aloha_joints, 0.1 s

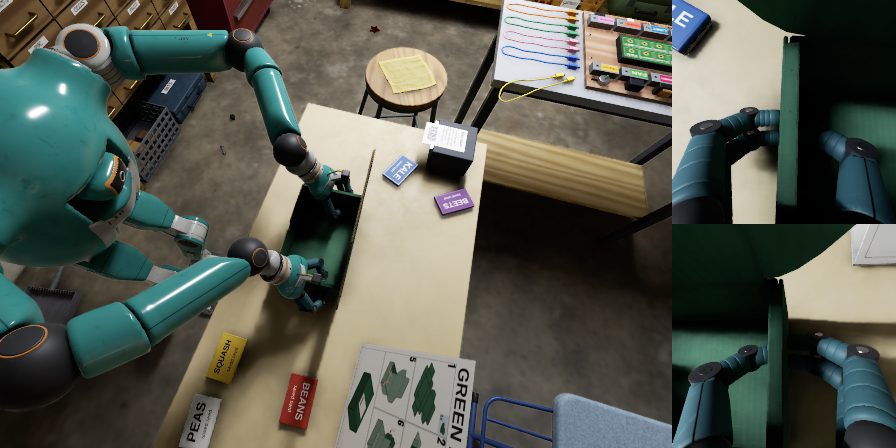R joints 126 51 -112 93 -115 47 -2, 666 -110 25, 57 4 -82, -1 -100 -6, 4, tips 0 -12 128, 12 10 129, -12 10 129. L joints 97 52 -72 91 -128 68 -25, 675 126 12, 56 -3 -83, -5 -100 0, 4, tips 0 11 128, 12 -10 130, -12 -10 130. Torso joints 384. Base. Camera 724 -275 769, -8 41 -91, 98 19 0
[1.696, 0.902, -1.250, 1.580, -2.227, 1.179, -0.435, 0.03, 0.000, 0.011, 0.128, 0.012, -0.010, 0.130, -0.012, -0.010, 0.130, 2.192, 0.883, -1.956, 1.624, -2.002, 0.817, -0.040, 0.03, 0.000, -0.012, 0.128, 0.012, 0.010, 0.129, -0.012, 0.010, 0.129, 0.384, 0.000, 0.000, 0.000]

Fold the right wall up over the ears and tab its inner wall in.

[1.667, 0.895, -1.269, 1.572, -2.274, 1.149, -0.415, 0.00, 0.000, -0.006, 0.116, 0.012, 0.006, 0.120, -0.012, 0.006, 0.121, 2.196, 0.813, -1.968, 1.580, -2.009, 0.917, 0.001, 0.00, 0.000, -0.002, 0.121, 0.012, 0.004, 0.128, -0.012, 0.003, 0.128, 0.383, 0.000, 0.000, 0.000]
